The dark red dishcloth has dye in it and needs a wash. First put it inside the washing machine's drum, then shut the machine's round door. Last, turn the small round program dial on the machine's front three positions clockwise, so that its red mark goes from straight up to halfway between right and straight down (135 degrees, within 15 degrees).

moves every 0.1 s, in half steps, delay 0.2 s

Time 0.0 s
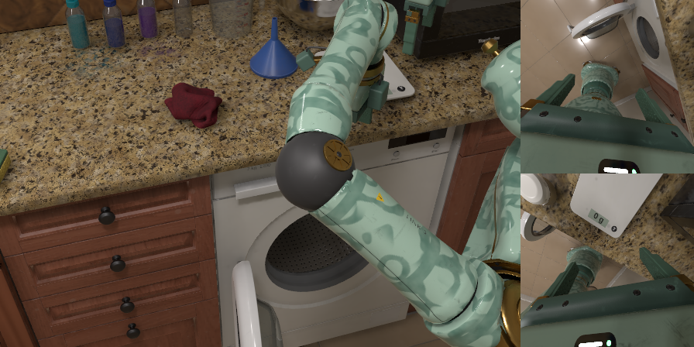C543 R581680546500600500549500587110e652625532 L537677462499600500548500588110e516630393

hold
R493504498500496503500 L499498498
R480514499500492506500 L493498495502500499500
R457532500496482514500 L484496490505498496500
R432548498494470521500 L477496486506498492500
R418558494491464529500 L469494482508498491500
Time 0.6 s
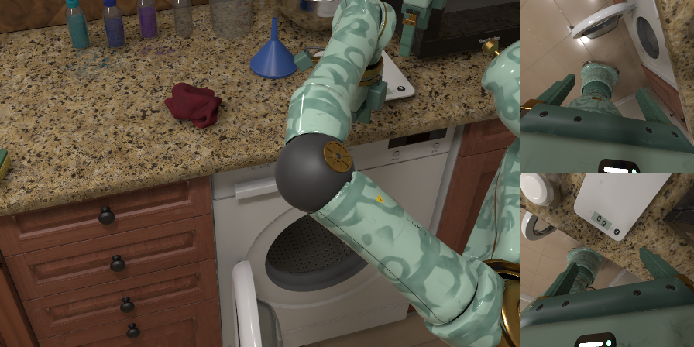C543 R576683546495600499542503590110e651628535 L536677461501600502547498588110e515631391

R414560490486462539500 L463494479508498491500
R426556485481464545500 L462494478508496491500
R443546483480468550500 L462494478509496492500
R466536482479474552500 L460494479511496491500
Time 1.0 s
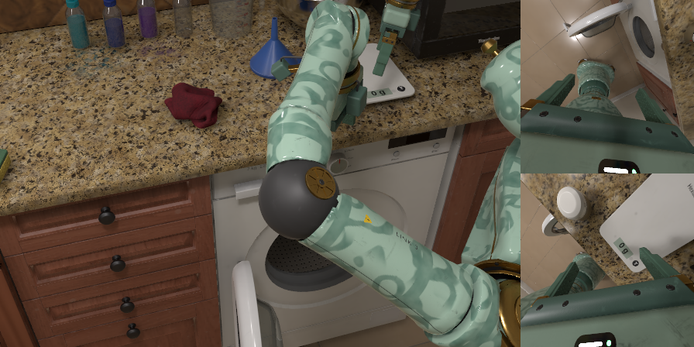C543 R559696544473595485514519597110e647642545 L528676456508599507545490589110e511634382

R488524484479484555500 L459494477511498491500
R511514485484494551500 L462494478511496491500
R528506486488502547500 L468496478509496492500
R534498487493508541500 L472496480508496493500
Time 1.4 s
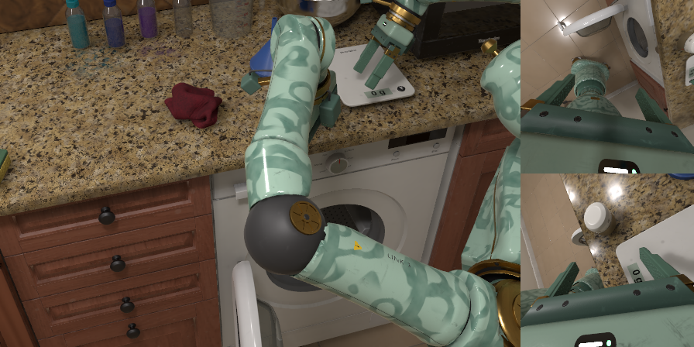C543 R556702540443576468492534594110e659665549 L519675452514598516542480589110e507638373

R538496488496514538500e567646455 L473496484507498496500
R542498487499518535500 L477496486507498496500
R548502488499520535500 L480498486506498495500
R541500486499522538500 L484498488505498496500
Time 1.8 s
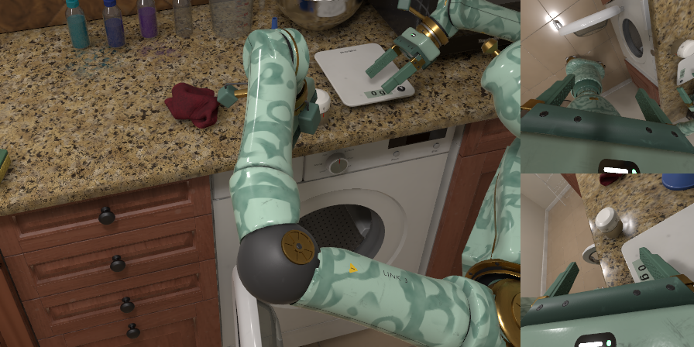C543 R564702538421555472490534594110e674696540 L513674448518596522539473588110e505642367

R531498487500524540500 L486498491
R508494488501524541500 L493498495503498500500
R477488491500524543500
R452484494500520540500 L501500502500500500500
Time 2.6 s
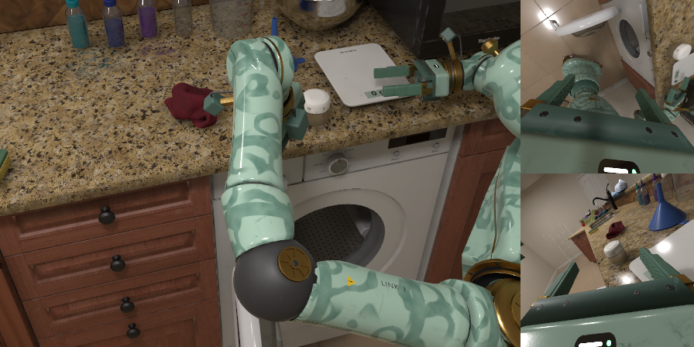C543 R558698533400504501503530595110e668737511 L511674447519595524537470588110e505643364

R426488488504514510500e395546483
R417492490503514503500e379540480
R404494493503516497500e364528481
R395496496502518490500e356516477
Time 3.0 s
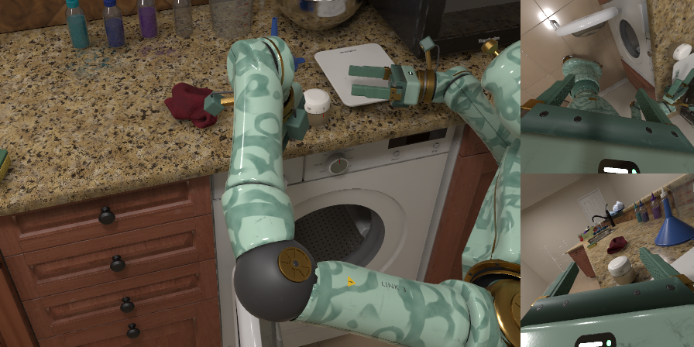C543 R542695531401496512510527596110e646747507 L511674447519595524537470588110e505643364

R391500497501518483500e353500477
R390504498499518477500e356486474
R390510498498518473500
R390516498497518469500
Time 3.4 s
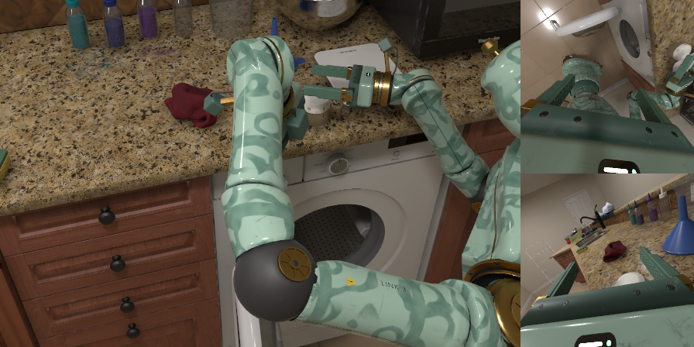C543 R519694530403505524525524594110e615748502 L511674447519595524537470588110e505643364

R391518500495518464500
R398516504496516461500
R403514510496514461500 L502498499
R414512517497514463500
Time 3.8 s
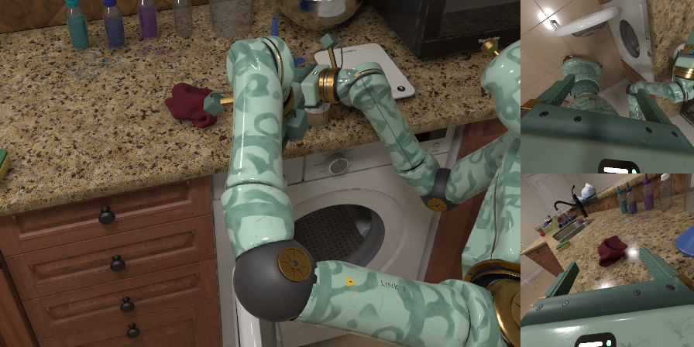C543 R495697529411528536541518589110e589737497 L511674446519595524537470588110e505643364

R424510519498512464500
R438508517498508467500
R451508514499508472500
R467506510500506479500
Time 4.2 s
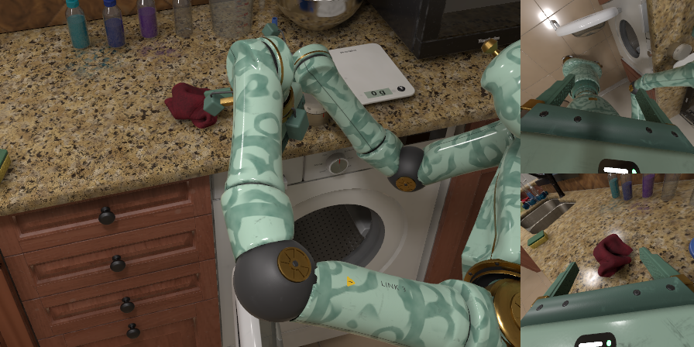C543 R478698532424549542552507585110e572720496 L511674446519595525537470588110e505643364

R481504509500504484500
R492504507
R498502504
hold
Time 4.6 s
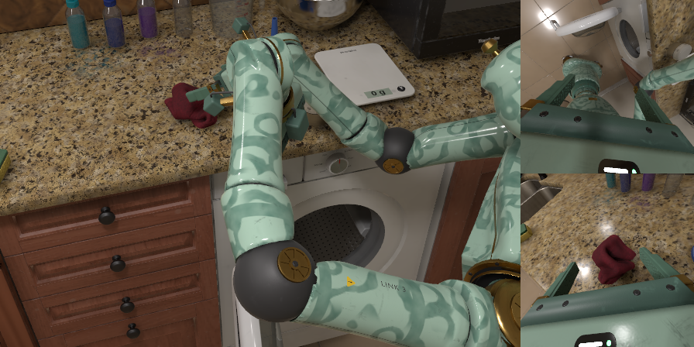C543 R473699534431557545555501584110e567712496 L511674446519595525537470588110e505643364

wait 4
L502498499
hold
hold
R500500500
R494510505499500498500
R486522512
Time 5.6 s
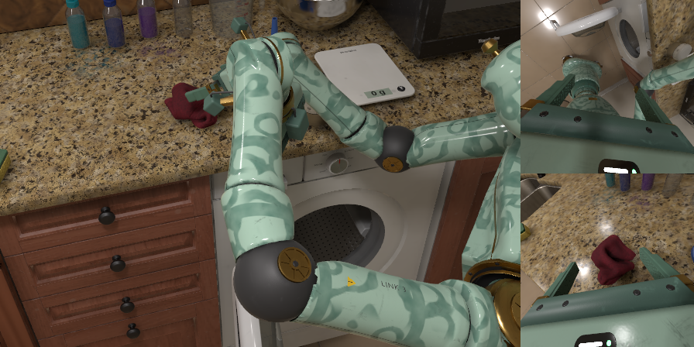C543 R473699534431557545555501584110e567712497 L511674446520595525537470588110e505643364

R476538518500500497500
R470550523500500497500
R472556522
R475554517499500498500
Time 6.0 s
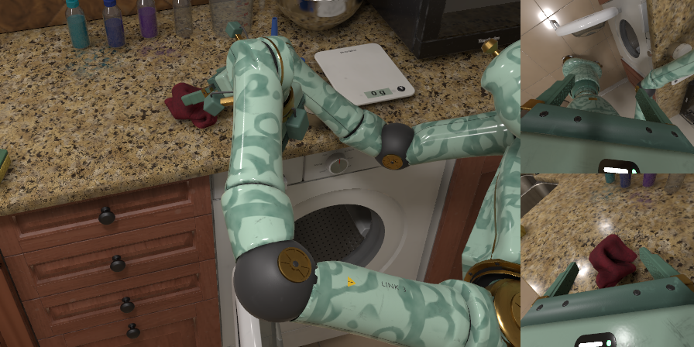C543 R469706537432558545555500583110e567710499 L511674446519595525537470588110e505643364

R479546513
R482536513500500500460
R487528509500500500460
R491518505500500500490
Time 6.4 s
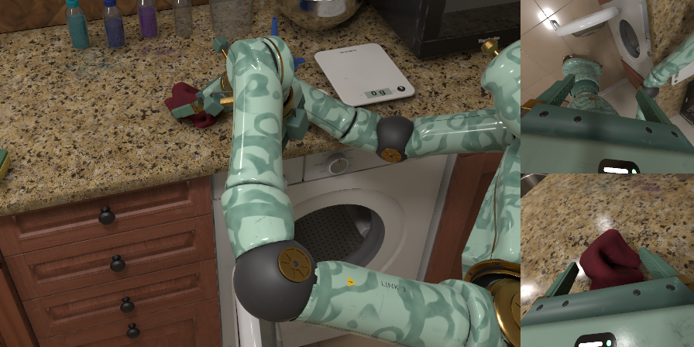C543 R463717541433560544555500583109e567708501 L511674446519595525537470588110e505643364

R497510503500500500490
R501510502499500498490
R500512500497500500490
R499512498497500500490
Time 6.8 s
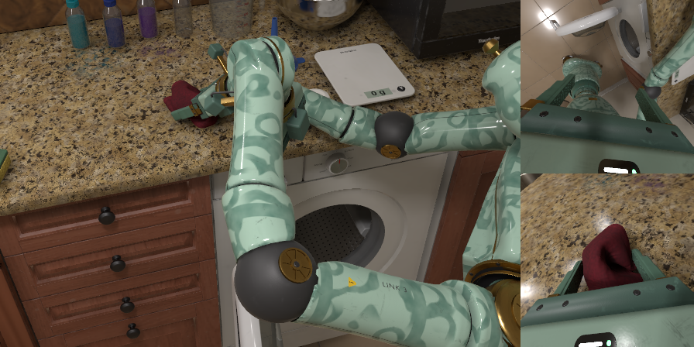C543 R462719542433559545556499583063e566706501 L511674446519595525537470588110e505643364

R500512500497500500490
R499510498496500498490
R499508498496500498490 L500500500
R500506497497500500490
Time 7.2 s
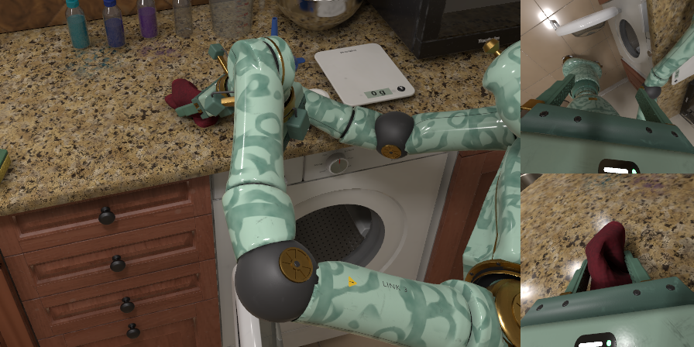C543 R462719542433559546556499583052e566707502 L511674446519595525537470588110e505643364

R502496499497498500490
R504482499497498500490
R511452491500500500490
R518426481503498503490
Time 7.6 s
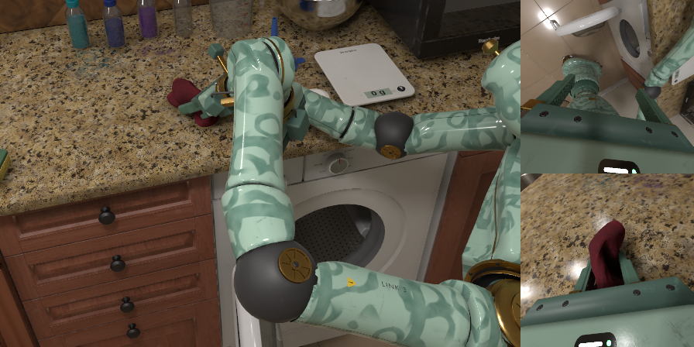C543 R462719542433559545555500583033e566706502 L511674446520595525537470588110e505643364

R526414469505496506490
R531416460508494506490e502514487
R533418453510492505490e501514486
R533426456510494505490
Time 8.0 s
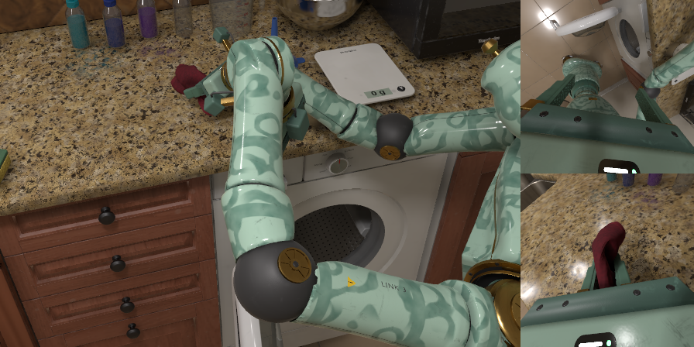C543 R466703537430556545553499585019e566708499 L511674446520595525537470588110e505643364

R525448468507496505491 L502498499
R516466478505496503491
R508484488504498502491
R505494496501500502492
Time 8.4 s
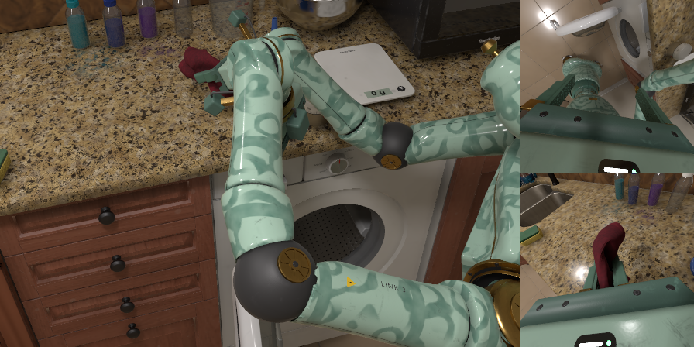C543 R472690529426551545550496587017e566710496 L511674446520595525537470588110e505643364

R502500499500500500500
R500500500
hold
hold
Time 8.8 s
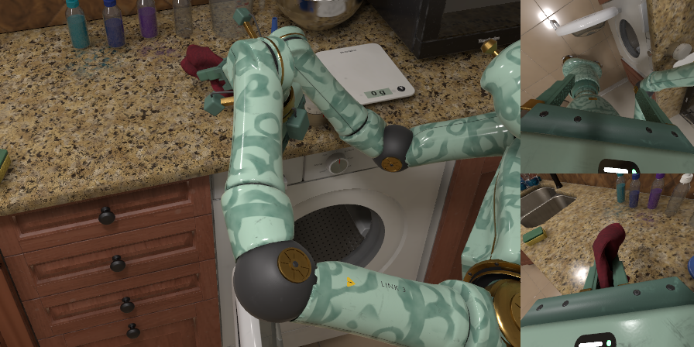C543 R472689528426550545549496587017e566710496 L511674446520595525537470588110e505643364

hold
hold
R503498500
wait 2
R502498499
hold
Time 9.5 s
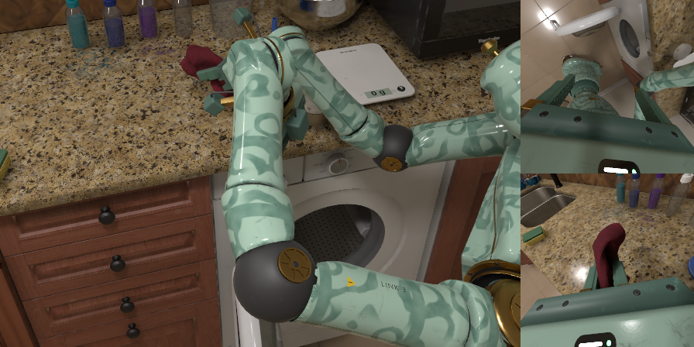C543 R472689528426550545549496587017e566710496 L511674446520595525537470588110e505643364

hold
R506498489503498500500
R512500474507496502500
R523502451511494504500
R533504431515494505500
R541506419518492508500
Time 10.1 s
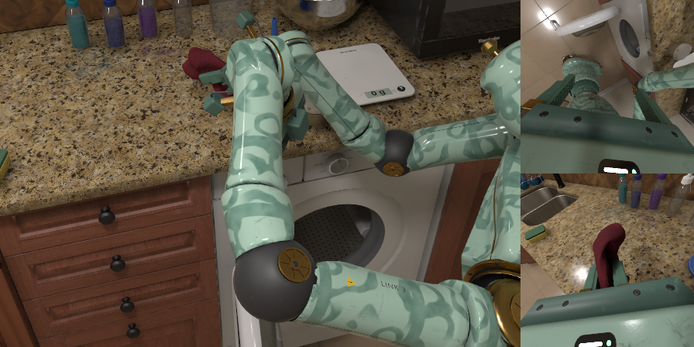C543 R475689523424547545547493588017e568715493 L511674446520595525537470588110e505643364

R546506415518490508500e535556470
R550510414518490506500e537554473
R550516414517490504500e540552473
R551528418515490505500e548552476
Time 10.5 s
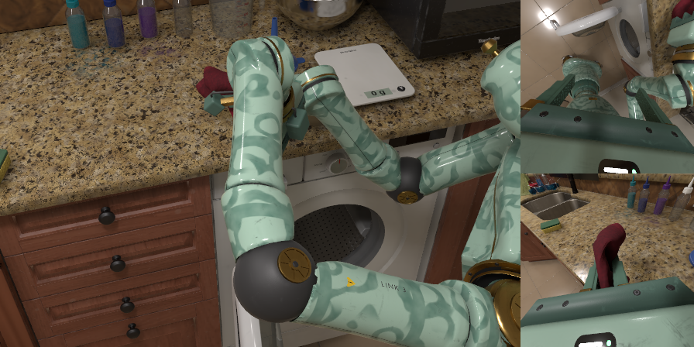C543 R483690508419538545543486589017e573724488 L511674446520595525537470588110e505643364

R550538427514490504500e555552484
R550550438513490499500e557550493
R543554452511492498500e555544500
R532546467509494498500e544530504
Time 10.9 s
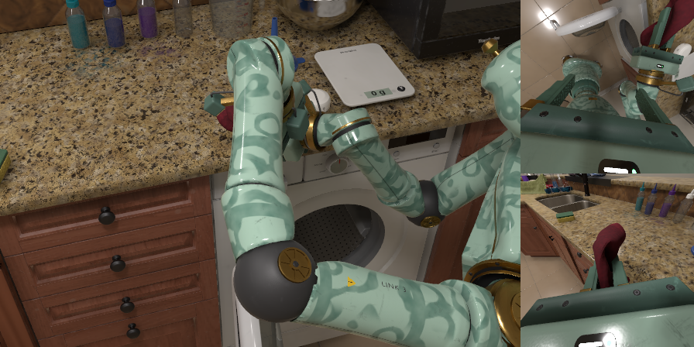C543 R495699490415530543537478590017e586738482 L511674446520595525537470588110e505643364

R520530480
R509514492
R503504497502498499500
hold
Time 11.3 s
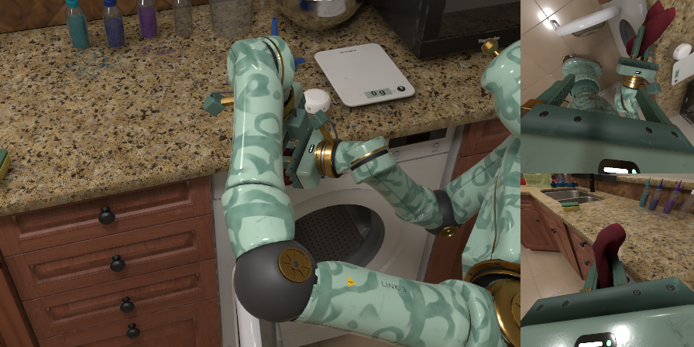C543 R500705485414529541535475590017e592742483 L511674446520595525537470588110e505643364

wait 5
R502500499
R502506499 L500506500
R500518500e497518503 L498518501e490524504
R498532501e492536499 L498530501499500498500e484542506
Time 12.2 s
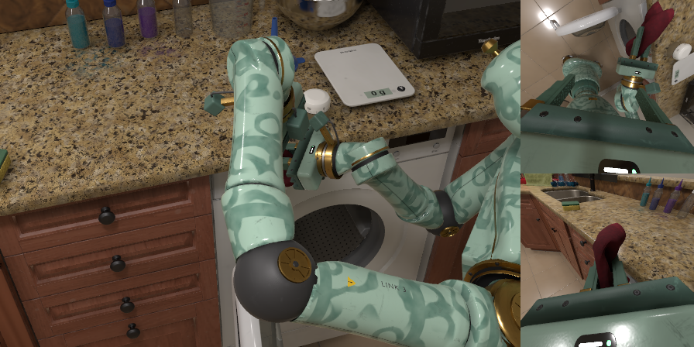C543 R500706485414529541534474590017e593743483 L511674446519595525537470588110e505643364

R497544503e490548498 L496544501e481554506
R498550501502500499500e493550501 L498550501e479556503
R502554499e497552503 L502554499e477560501
R502550499502498499500e497550503 L502550499e479556503
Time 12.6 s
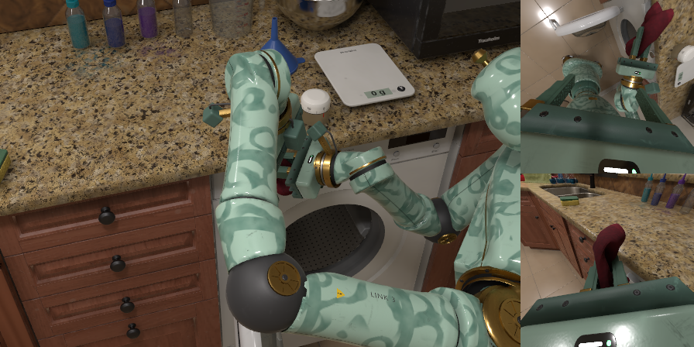C543 R499714485414530541534474590017e592752483 L510682447520595524537470588110e500654365

R500546500e494550500 L500546500e481552503
R500542500e492548499 L500540500e483548504
R502540499502500499500e492548499 L502540499e481550506
R502536499e489546499 L502538499e483548504
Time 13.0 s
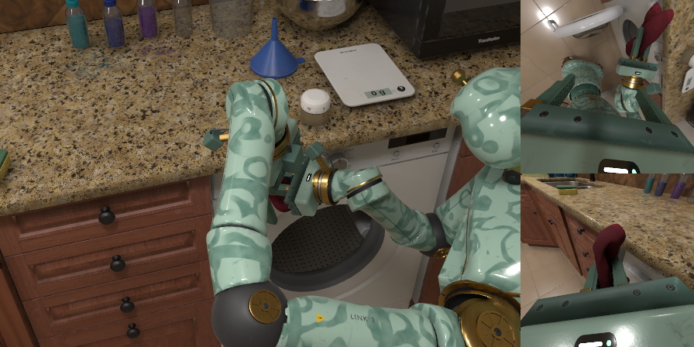C543 R499725485414530541534474591017e591763483 L510693447520595524537470588110e496666365

R500538500e490546498 L502538499e483546504
R500540500e492548499 L502538499e481548506
R502538499e492548499 L502540499e481548506
R502540499e492548499 L502542499e481550506
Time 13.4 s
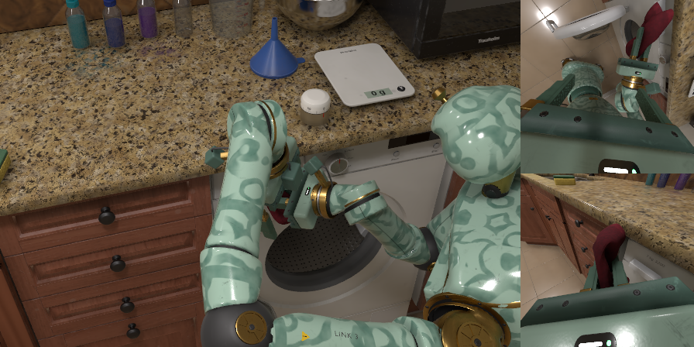C543 R499734485414531541534474590017e589774482 L510702447520595524537470588110e492676366

R502538499e492548499 L503540500e481548506
R502536499e490546498 L503536500e482546507
R502534499e490546498 L503534497e482546507
R503530497501500502500e487544498 L505530496e482544507
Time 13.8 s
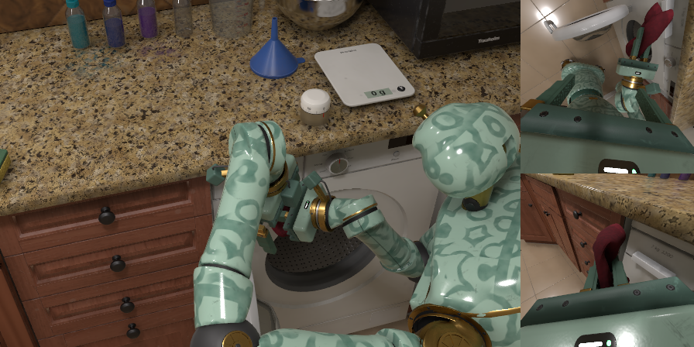C543 R500743485414531541534474590017e588784482 L510711447520595524537470588110e488687367

R502520499e485538495 L504520499e485536507
R503504500e489520496 L506508498501500502500e492518507
R504496499503498500500
hold
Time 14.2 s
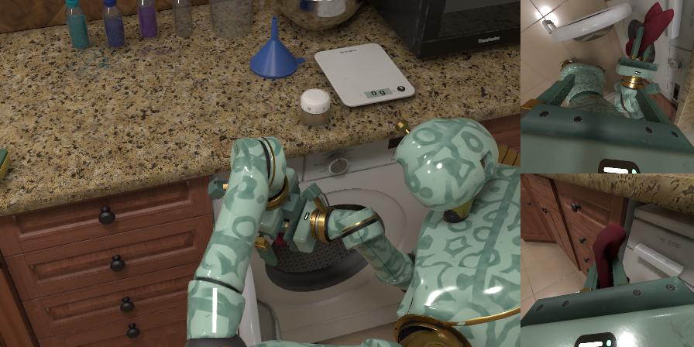C543 R500748485414530541534474590017e585791481 L510717447520595524537470588110e485694369

hold
hold
hold
R507512508499502498500 L497506503
